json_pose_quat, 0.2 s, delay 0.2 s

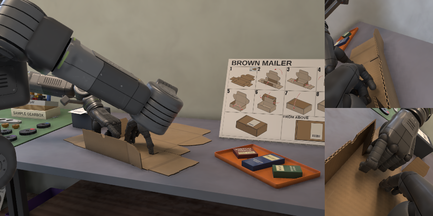R 479 -35 14, 1 4 -100, 4 100 4, 96, tips 15 -12 122, 21 106 124, 4 106 125, -13 107 122, -28 104 102. L 412 47 14, -12 -18 -98, -8 98 -17, 29, tips 16 -17 107, 16 -77 107, 6 -43 74, -10 -40 66, -22 -39 60. Base. Camera -356 -944 427, 71 67 -22, 68 -73 -4
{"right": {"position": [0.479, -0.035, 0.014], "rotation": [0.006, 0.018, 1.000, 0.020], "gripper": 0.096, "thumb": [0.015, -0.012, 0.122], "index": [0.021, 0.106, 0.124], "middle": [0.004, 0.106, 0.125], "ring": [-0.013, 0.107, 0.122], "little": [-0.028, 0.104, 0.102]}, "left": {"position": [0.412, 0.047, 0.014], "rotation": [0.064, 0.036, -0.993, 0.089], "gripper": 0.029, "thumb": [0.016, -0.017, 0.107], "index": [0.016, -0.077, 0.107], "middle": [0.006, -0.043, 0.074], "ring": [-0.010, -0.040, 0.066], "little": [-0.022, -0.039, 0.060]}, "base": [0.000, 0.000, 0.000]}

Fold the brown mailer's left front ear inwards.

{"right": {"position": [0.477, -0.039, 0.005], "rotation": [0.001, 0.022, 1.000, 0.010], "gripper": 0.088, "thumb": [0.019, -0.008, 0.123], "middle": [0.003, 0.093, 0.127]}, "left": {"position": [0.405, 0.044, 0.013], "rotation": [0.069, 0.014, -0.993, 0.091], "gripper": 0.028, "middle": [0.006, -0.043, 0.075]}}
